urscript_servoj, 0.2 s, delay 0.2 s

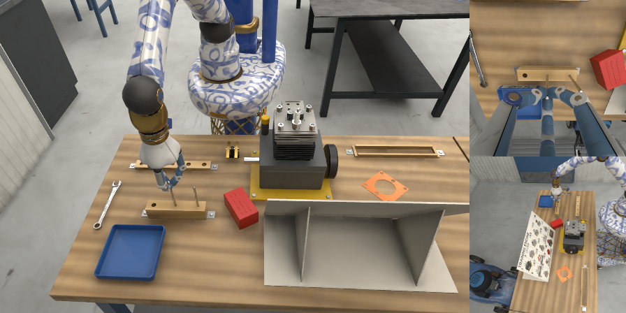R joints 2 40 7 86 -5 54 -66, 588 29 873, 0 1 -100, 30 95 1, 0, tips 0 -9 145, 6 3 146, -7 4 146. Torso joints 488. Base. Camera 1024 341 1450, -68 -22 -70, -26 96 -4
servoj([0.0311, 0.6990, 0.1203, 1.4968, -0.0829, 0.9493, -1.1527])
rq_move(254)
set_thumb([0.000, -0.009, 0.145])
set_index([0.006, 0.003, 0.146])
set_middle([-0.007, 0.004, 0.146])
set_torso([0.488])
set_base([0.000, 0.000, 0.0000])

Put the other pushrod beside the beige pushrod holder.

servoj([0.0306, 0.7242, 0.1184, 1.5089, -0.0869, 0.9107, -1.1508])
rq_move(255)
set_thumb([-0.001, 0.003, 0.139])
set_index([-0.007, -0.005, 0.137])
set_middle([0.007, -0.006, 0.137])
